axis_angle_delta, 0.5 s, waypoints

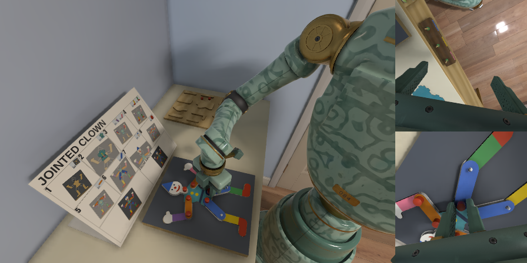R 389 -241 43, 0 0 -100, -15 99 0, 19. L 412 119 178, 0 0 -100, 0 100 0, 110. Base. Camera 596 7 603, -39 -61 -69, -85 53 1

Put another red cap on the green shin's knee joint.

right position: -0.3 -0.4 2.0; rotation: -0.06 0.01 1.00 0.5
left position: 0.0 0.0 0.0
base: 0.0 0.0 0.0
